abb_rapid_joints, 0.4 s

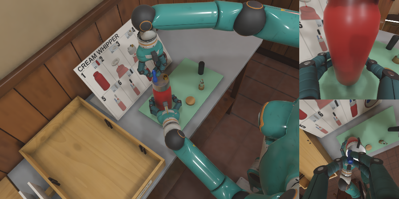R joints 109 12 -62 38 85 -100 162, 569 54 254, -1 1 -100, -41 -91 -1, 6, tips 0 -12 145, 12 11 146, -12 11 146. L joints 21 -3 -1 103 -141 52 -132, 551 38 66, 72 -61 -33, -65 -76 0, 69, tips 0 43 145, 12 -43 146, -12 -44 146. Torso joints 468. Base. Camera 187 417 892, 42 -35 -84, -77 -63 -12
T_ROB_R: MoveAbsJ [109.3,12.1,-61.7,37.8,85.0,-100.3,162.4], vmax, fine, tool0;
T_ROB_R: g_MoveTo 5.7;
T_ROB_R: Set_thumb [0.0,-11.8,144.6];
T_ROB_R: Set_index [11.5,10.8,145.8];
T_ROB_R: Set_middle [-11.5,11.2,145.8];
T_ROB_L: MoveAbsJ [20.8,-3.4,-0.8,102.6,-141.0,52.2,-132.2], vmax, fine, tool0;
T_ROB_L: g_MoveTo 68.9;
T_ROB_L: Set_thumb [0.0,42.6,145.2];
T_ROB_L: Set_index [11.5,-42.9,146.5];
T_ROB_L: Set_middle [-11.5,-43.9,146.3];
Set_torso [467.6];
Set_base [0.0,0.0,0.0];

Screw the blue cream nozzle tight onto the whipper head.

T_ROB_R: MoveAbsJ [109.4,11.8,-61.7,37.4,84.7,-100.4,163.4], vmax, fine, tool0;
T_ROB_R: g_MoveTo 11.4;
T_ROB_R: Set_thumb [0.0,-15.6,144.8];
T_ROB_R: Set_index [11.5,14.2,146.0];
T_ROB_R: Set_middle [-11.5,14.7,146.0];
T_ROB_L: MoveAbsJ [20.8,-3.4,-0.8,102.6,-141.1,52.2,-132.2], vmax, fine, tool0;
T_ROB_L: g_MoveTo 54.0;
T_ROB_L: Set_thumb [0.0,11.1,137.6];
T_ROB_L: Set_index [11.5,-17.1,141.7];
T_ROB_L: Set_middle [-11.5,-17.9,141.5];
Set_base [0.0,-0.1,0.0];
